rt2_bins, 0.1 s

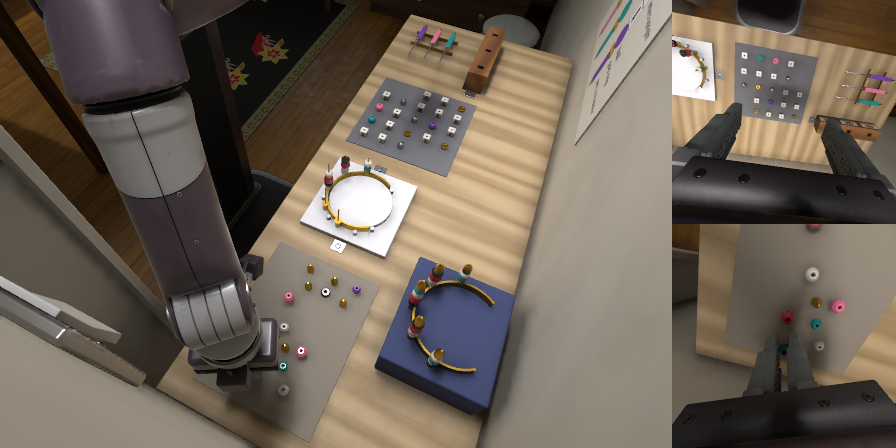R 367 -493 829, 0 -1 -100, 87 49 -1, 13. L 345 136 1062, 0 0 -100, 0 100 0, 94. Base. Camera 518 -566 1398, -22 49 -84, 90 44 3

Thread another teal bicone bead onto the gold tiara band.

0 126 140 132 130 128 136 232 128 128 128 128 128 128 0 128 128 128
